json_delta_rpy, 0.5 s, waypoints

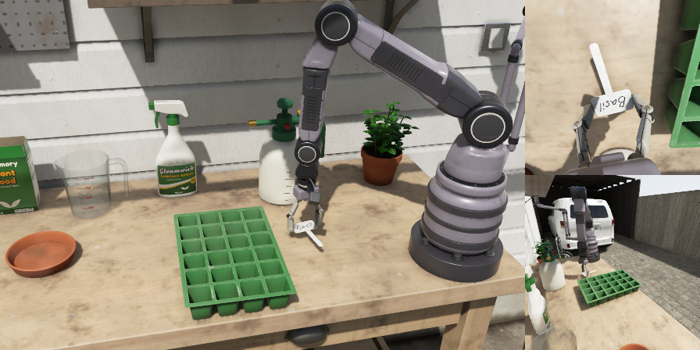R 331 119 40, -1 0 -100, 59 80 -1, 61. Camera -121 1115 761, 44 -76 -48, -86 -51 2

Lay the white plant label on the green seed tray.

{"arm": {"position": {"x": 30.8, "y": 83.0, "z": 60.0}, "rotation": {"roll": -0.2, "pitch": 0.4, "yaw": 0.0}, "grip": 0.60}}
